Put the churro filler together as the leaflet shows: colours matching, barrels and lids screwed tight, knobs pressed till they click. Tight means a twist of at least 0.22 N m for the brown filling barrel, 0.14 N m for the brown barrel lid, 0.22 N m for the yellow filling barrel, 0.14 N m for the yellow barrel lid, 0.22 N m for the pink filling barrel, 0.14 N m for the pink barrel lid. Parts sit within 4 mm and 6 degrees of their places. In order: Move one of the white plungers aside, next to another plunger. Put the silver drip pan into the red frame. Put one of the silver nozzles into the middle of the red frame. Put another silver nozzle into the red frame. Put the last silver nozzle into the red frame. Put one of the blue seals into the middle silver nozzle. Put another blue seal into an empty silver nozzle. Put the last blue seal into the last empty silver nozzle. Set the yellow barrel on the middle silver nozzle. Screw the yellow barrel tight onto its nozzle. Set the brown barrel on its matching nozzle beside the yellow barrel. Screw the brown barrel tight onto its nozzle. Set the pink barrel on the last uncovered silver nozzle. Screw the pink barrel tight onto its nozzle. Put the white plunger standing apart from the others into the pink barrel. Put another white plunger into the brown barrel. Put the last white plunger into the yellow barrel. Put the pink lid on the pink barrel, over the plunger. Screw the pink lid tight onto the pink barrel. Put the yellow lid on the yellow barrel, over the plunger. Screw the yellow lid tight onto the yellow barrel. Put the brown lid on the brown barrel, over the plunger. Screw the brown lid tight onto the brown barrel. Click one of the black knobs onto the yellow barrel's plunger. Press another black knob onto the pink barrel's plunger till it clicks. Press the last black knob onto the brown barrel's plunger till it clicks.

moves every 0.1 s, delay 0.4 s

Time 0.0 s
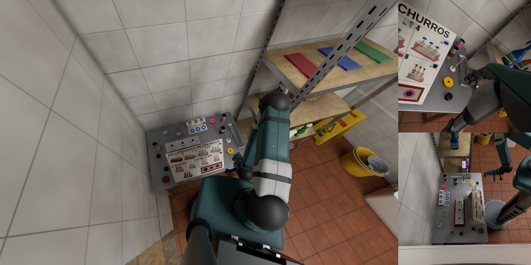C559 R560722318499600500524500597096t515488623i524605624m506606625e567592331

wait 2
Ri501500500
Ri502500500m501500500
Rm502500500
Rm502500500
hold
Ri501500500
hold
Rt500501500i500499500m500499500
R503498505501501500500t500511501i500485501m500488500
R508495513t500513501i500485501
R514490524502503499500t500514501i500487500m500488500
R520486533504504499500t500513500i500489500m500488500
R524482538504505499500t500513500i500488500m500488500
R527478540504505499500t500512500i500488500m500488500
R530475540503505499500t500511500i500489500m500488500
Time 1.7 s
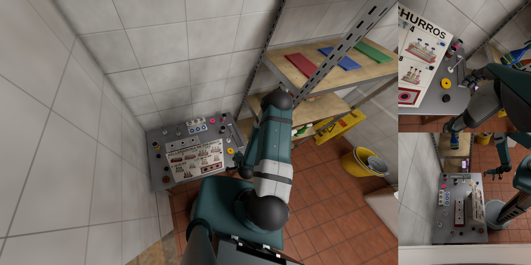C559 R563720323500600502526498597077t515501624i524590625m506594625e569587330

R531474538503505499500t500510500i500495500m500489500
R532473537502505499500t500502500i500496500m500495500
R533471536501505499500t500502500m500496500
R534470534500505500500t500503499i500497499m500498499
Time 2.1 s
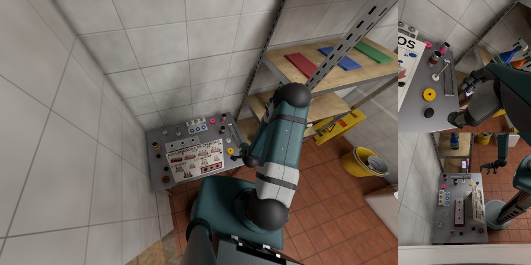C559 R572713337501600507532493595050t515514625i524577625m506581625e571578325

R535469532498504500500t501515497i499493499m500492498
R535468530496504501500t500505499i500497499m500497499
R535465528495504502500t501512497i500494499m500494498
R533463524495504502500t499493502i501504501m500504501
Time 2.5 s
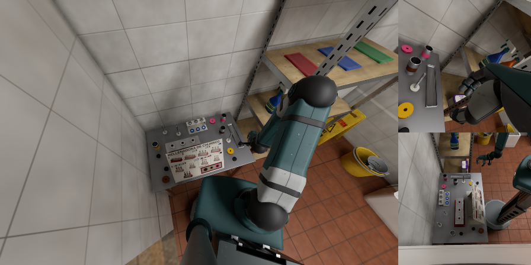C559 R585701353503600509538491592038t515520625i524572625m506572625e574565316

R530462519497504501500
R525467513498503501500
R518474508499502500500
R511484504
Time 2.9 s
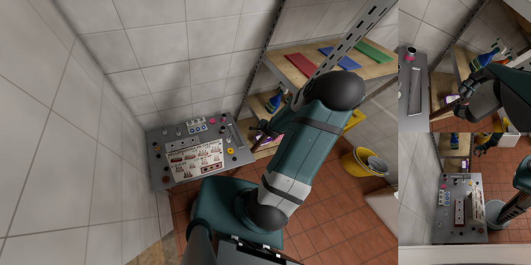C559 R601686366501600502545498589021t516531622i524566624m506567624e575554305

R505493501500501500500
hold
hold
hold
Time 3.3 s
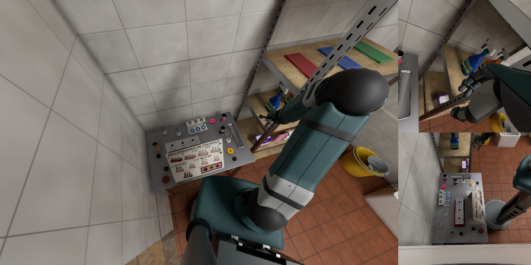C559 R609674370500600500548500588034t515522625i524571625m506571625e574549299

B500500503
B500500510
B500500521
R499500500 B500500532
B500500542
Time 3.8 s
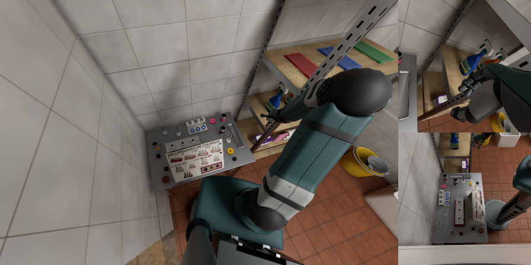C559 R609674370500600500548500588034t515522625i524571625m506571625e574549299

R499500501 B500500551
R499500501 B500500559
B500500567
B500500573
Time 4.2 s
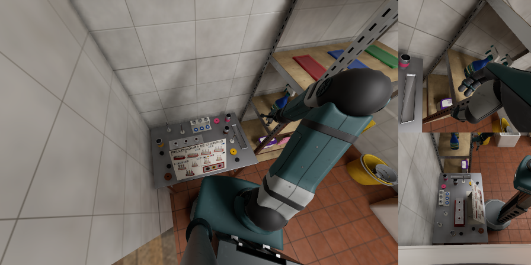C559 R609674370500600500548500588034t515522625i524571625m506571625e575549299

B500500578
B500500581
R499500500 B500500583
B500500584
